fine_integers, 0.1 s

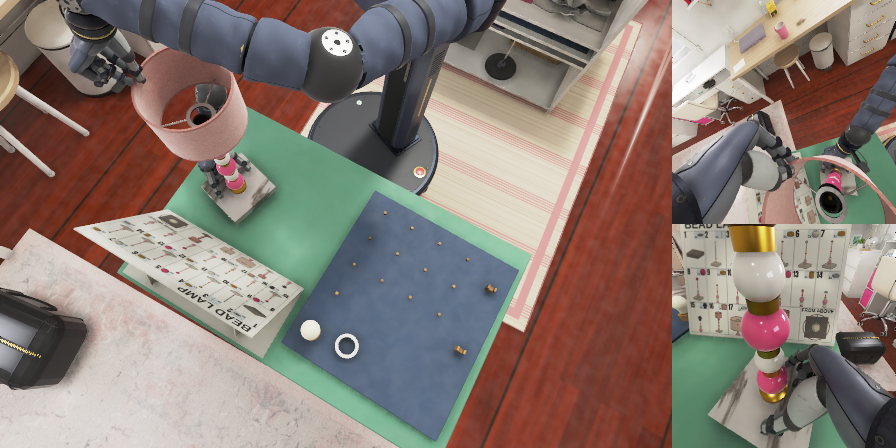R 550 41 43, -14 57 -81, 97 23 0, 58, tips 16 -3 125, 15 97 125, 6 43 75, -10 41 66, -22 39 59. L 602 -12 461, -19 24 -95, -60 74 31, 0, tips 15 -39 124, 23 -51 125, 6 -51 125, -10 -42 56, -22 -41 51. Base. Camera 602 554 1081, -18 -24 -95, -80 60 0
55011,4087,4257,-16140,-20417,-5159,5836,1613,-291,12496,1523,9749,12548,619,4340,7457,-978,4072,6623,-2156,3916,5919,60226,-1184,46131,9965,-28341,-4417,0,1538,-3895,12431,2337,-5114,12545,598,-5098,12533,-1007,-4221,5613,-2181,-4126,5095,0,0,0

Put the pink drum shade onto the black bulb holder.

54911,3856,2995,-16204,-20541,-5121,4370,598,676,12544,1402,9284,12535,621,4342,7467,-979,4074,6636,-2139,3917,5922,60723,-1047,45431,9940,-28295,-4488,0,1656,-5685,11734,2152,-4321,12251,538,-4318,12134,-1058,-4173,5670,-2106,-4043,5161,-2,0,4
